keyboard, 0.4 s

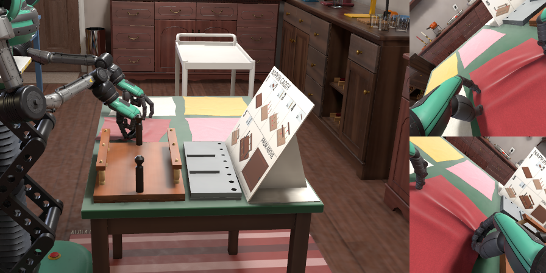R -232 631 1719, -2 100 4, 100 2 5, 0, tips 14 37 124, 21 47 122, 4 53 122, -10 38 59, -21 37 55. L -240 630 1922, 1 100 -4, -100 1 -5, 41, tips 12 -37 124, 22 -81 127, 4 -106 124, -10 -38 58, -21 -37 55. Base. Camera 1406, 1 34 94, 100 -3 0

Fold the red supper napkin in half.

L> x14 index -1 7 -1 middle 0 -5 0
